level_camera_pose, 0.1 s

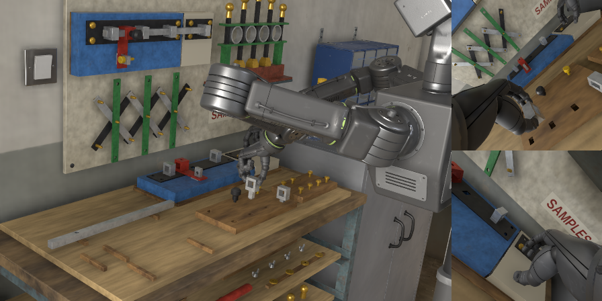R 139 548 1766, -7 100 5, -76 -8 64, 37, tips 13 15 105, 20 65 106, 5 64 105, -8 34 55, -18 33 50. L 113 511 1403, -1 100 1, 76 1 -65, 26, tips 12 -19 104, 20 -57 105, 5 -57 105, -8 -35 48, -18 -34 43. Base. Camera 636, 3 30 95, 100 -9 0
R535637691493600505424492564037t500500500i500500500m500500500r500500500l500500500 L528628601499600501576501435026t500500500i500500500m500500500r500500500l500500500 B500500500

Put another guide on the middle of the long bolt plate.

R550637682495600504424493564038 L521620613499600500576501435011t501490498i499506499m500505498r500500501
